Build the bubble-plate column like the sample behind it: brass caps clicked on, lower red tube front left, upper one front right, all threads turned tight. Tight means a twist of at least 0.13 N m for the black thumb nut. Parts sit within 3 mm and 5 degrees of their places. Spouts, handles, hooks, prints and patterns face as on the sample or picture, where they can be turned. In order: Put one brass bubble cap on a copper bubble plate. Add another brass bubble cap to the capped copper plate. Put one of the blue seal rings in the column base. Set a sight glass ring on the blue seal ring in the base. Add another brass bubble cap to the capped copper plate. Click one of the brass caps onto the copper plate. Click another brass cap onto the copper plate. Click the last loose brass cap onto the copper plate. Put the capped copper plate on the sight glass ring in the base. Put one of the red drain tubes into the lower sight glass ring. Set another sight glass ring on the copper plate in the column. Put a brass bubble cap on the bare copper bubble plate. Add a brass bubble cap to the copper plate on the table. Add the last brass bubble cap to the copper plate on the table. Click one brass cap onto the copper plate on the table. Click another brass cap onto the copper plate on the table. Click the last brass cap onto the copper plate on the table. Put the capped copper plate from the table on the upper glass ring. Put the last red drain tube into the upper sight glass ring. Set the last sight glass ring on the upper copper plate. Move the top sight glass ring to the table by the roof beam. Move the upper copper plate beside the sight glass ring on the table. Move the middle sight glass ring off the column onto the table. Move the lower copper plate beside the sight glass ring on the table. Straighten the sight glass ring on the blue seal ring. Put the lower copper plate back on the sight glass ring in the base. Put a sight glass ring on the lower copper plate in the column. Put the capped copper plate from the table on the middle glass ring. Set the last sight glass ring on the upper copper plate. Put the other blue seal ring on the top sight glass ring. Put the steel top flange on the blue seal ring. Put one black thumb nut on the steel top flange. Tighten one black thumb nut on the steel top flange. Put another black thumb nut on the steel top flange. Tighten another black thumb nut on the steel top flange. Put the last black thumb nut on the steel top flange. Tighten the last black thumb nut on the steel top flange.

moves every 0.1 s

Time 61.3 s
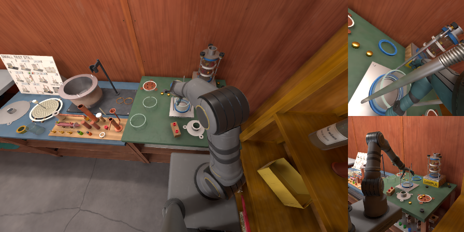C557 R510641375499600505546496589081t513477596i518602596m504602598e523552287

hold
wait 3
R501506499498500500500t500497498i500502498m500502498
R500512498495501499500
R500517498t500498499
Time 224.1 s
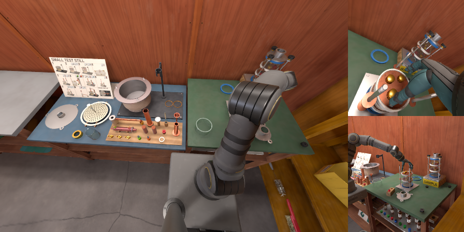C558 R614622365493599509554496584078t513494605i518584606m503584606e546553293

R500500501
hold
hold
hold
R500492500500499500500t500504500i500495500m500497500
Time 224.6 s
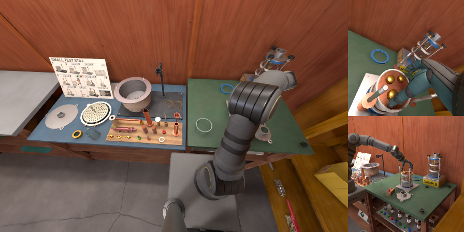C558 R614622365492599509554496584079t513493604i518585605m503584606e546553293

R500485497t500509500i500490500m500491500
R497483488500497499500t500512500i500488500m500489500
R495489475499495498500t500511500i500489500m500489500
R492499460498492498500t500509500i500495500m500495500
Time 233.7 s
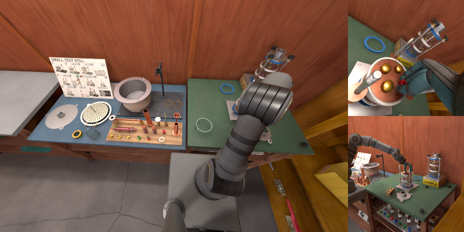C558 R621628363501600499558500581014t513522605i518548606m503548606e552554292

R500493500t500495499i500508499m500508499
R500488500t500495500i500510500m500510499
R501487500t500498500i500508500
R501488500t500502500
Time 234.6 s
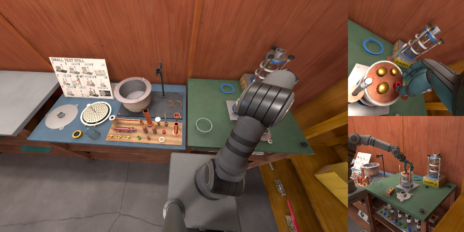C558 R621623363501600499558500581025t513521605i518558605m504558605e551553291

R498482499500501500500t500488500i500512500m500511500
R492471492500504500500t500484500i500516500m500516500
R483469484500508500500t500482500i500518500m500518500
R470473472500513500500t500481500i500518500m500518500
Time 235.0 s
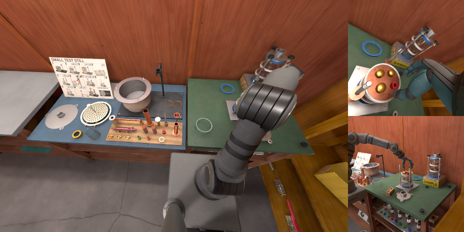C557 R617614361501600499561500579056t513506605i518574606m504574605e547549287

R460482464499515500500t500481497i500517497m500518498
R456495462499515501500t500482494i500516494m500518495
R456504465499514501500t499484492i500517491m500517493
R456510469500513501500t498483489i500518488m500517489
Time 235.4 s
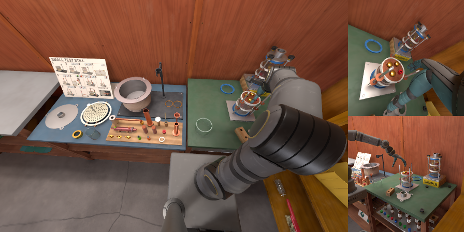C558 R604612348500600499574501567081t513483600i518595601m504596601e547544264

R452511469500513500500t500487491m500512491
R447513469500513500500
R444517471500513500500t501497497m500503498
R443521475499512500500
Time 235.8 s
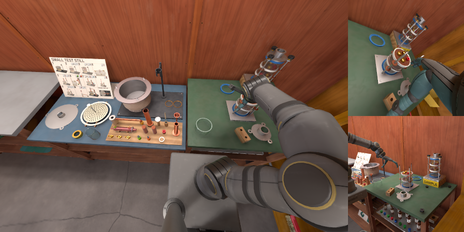C558 R586616337500600500584500554081t513471592i518608591m504608593e552546247

R443524479499511500500
R443527483499509500500
R442530488500508501500
R444533494499506501500
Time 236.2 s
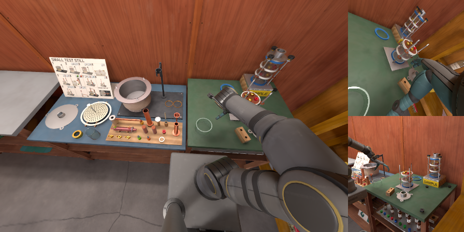C558 R568624331501600500589499545081t513471591i518608591m504608593e550546246

R447534500499505501500
R455533505499504501500
R464531508
R476526508500502501500
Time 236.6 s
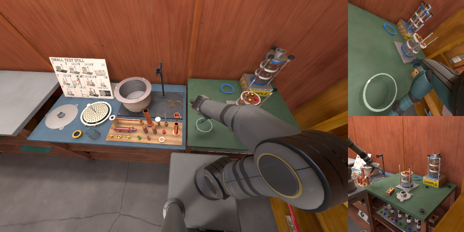C558 R549637332500600499592500539081t513471591i518608591m504608593e544544258

R486520506
R494513503
hold
R500502501
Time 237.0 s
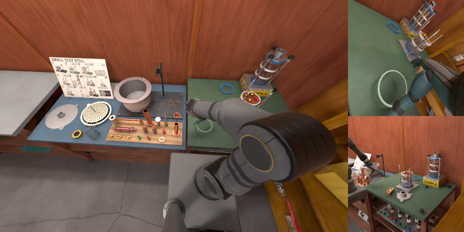C558 R545643333500600500593500538081t513471591i518608591m504608593e540544265

hold
hold
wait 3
R501510500500501500500t500505504i500495504m500495504
R501521500
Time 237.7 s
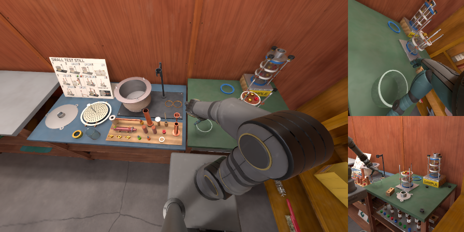C558 R545643333500600500593500538081t513471592i518607592m504608594e540544265

R501529500i500495504m500495504
R501530500501500500500i500495504m500495504
R501525500i500495504m500495504
R501519500t500501501i500495504m500495504
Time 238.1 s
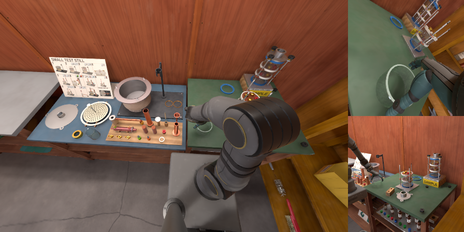C558 R545653333500600500593500537081t513476595i518601597m504601599e536545273

R501510501500500500500t500502502i500494504m500494504
Rt500503502i500493504m500494503
Rt500504502i500492504m500493503
R500500500t500505503i500497502m500494503
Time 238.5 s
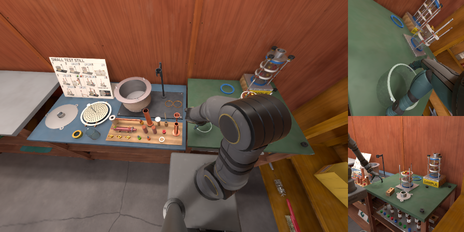C558 R545656333500600500593500537081t513479597i518593602m504594603e534546276

Rm500495502
Rt500499499i500500499m500495501
Rm500495500
Rt500504501i500492503m500499500
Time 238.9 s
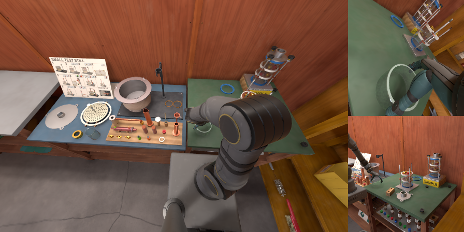C558 R545656333500600500593500537081t513479597i518594602m504588605e534546276

Rt500512505i500491504
R501499500t500516506i500490504m500499501
R501491501t500514505m500497501
R502481501m500495501
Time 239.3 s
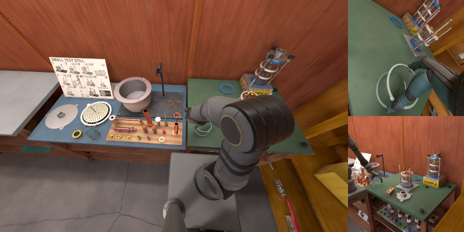C558 R545655333500600500593500537081t513484600i518593603m504590605e535546275

R505465503500501500500t499509503i499489504
R510452505t498507502m500493501
R517442509500503500500
R524439512500504500500
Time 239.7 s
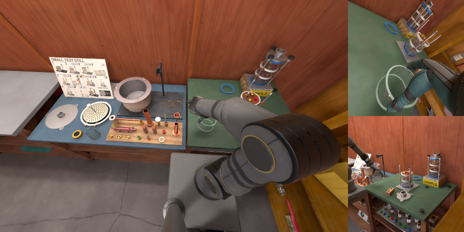C558 R549638335500600500594500535081t513485601i518590604m503590605e541544264

R531441516500505500500
R536444519500504500500
R539447521499504500500
R541449522500504500500
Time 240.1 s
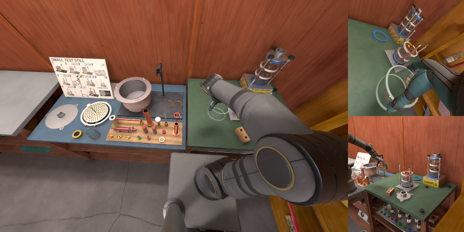C558 R559620340500600500595500531081t513486601i518590604m503590605e544544257

R544452522500505500500i499492502m502492501
R546454523500505499500
R547456524500505499500
R549458525500504499500
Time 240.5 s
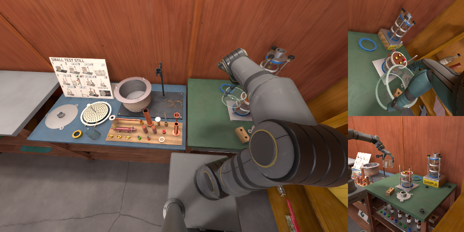C558 R577602349500600500597500524081t513486601i518591603m504591605e544544262

R551462526500504499500
R554466526500505500500
R556475527501505499500t498506501
R557485527501506499500e501515550
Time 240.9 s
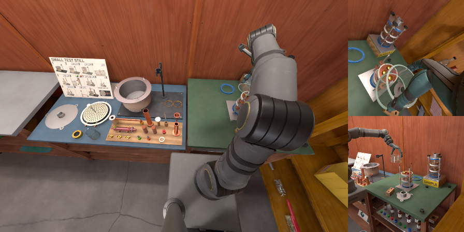C558 R596591358500600500598501519081t513486601i518591603m504591605e543546276

R553502524501506499500
R546519521501506499500
R535538516501504500500
R525550511501503500500
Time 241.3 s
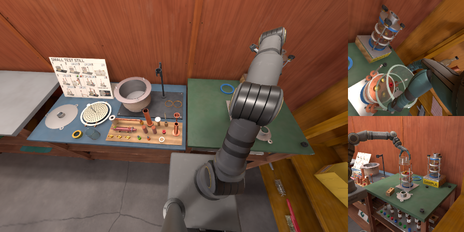C557 R610597365500600500599500513081t513486601i518591603m504591605e544551291

R515551506500502500500
R507545503500502499500
R503533501
R500522500
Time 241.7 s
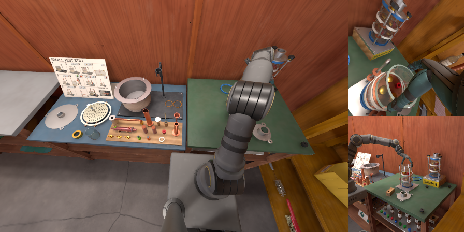C557 R613613367500600500599500511081t513486601i518591603m504591605e545554296

R500511499t499505501m501491501
hold
hold
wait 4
R504502500497500503500
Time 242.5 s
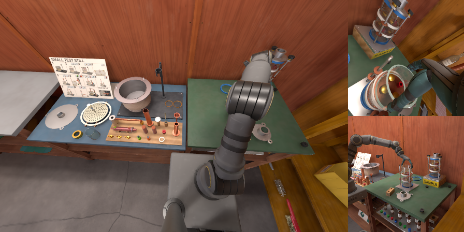C558 R614616366501600500599500510081t513486601i518590603m504590605e546555296

R508505500495500505500
R510508500493500506500
R509508500494500505500
R505507500
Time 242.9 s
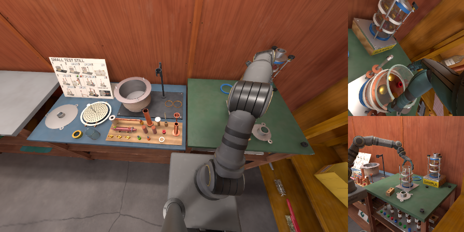C557 R616617366495600493599506511081t513485601i518590603m504590605e548557300

R503507500
R501507499
hold
Rt496506501i499493502
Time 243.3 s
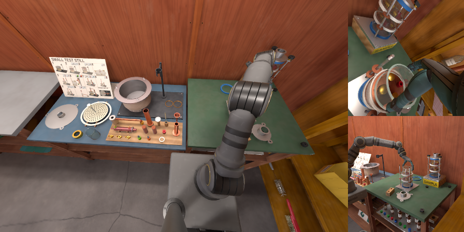C558 R617619366494600492599507510081t515484601i518590604m504589605e550559301

R502504499
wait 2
R502500499
R502496499
R501493499
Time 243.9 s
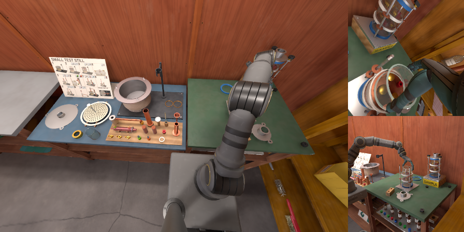C558 R618619366494599492599507510081t514484600i518590604m504589605e550559301

R501492499
R500493500
R500496500
hold
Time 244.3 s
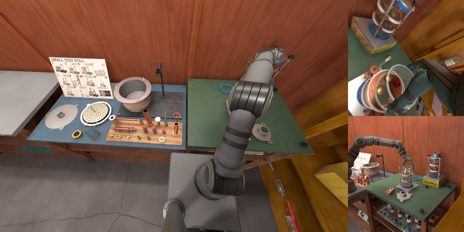C558 R618617366493599492599507510081t512484600i518590604m504589605e550559300

hold
hold
hold
hold
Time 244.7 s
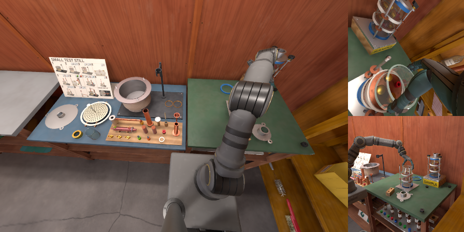C558 R618617366493599492599507510081t512484600i518590604m504589605e550559300

R504502499498500503500
R507505498496500505500
R509508497495500506500
R508508497496500505500
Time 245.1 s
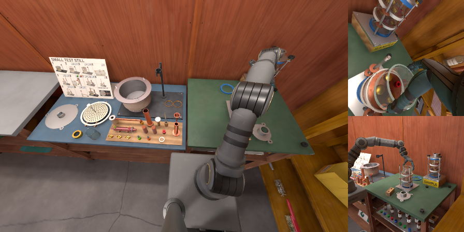C558 R619618365488599488599513510081t513484600i518589604m504588606e553561302

R506510497498500504500
R505511498i500495502m499495501
hold
R505508498
